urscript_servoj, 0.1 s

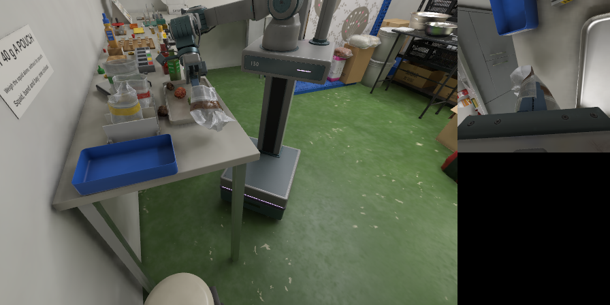R joints 92 102 89 121 90 -54 76, 519 -134 929, 50 46 -74, -57 -46 -68, 0. Torso joints 599. Base. Camera 1029 191 1236, -69 -30 -66, -40 92 0
servoj([1.6084, 1.7887, 1.5529, 2.1186, 1.5744, -0.9497, 1.3212])
rq_move(254)
set_torso([0.599])
set_base([0.000, 0.000, 0.0000])

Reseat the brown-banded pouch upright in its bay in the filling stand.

servoj([1.6369, 1.8288, 1.4767, 2.1068, 1.5658, -0.8288, 1.2255])
rq_move(255)
set_base([0.000, 0.000, -0.0002])
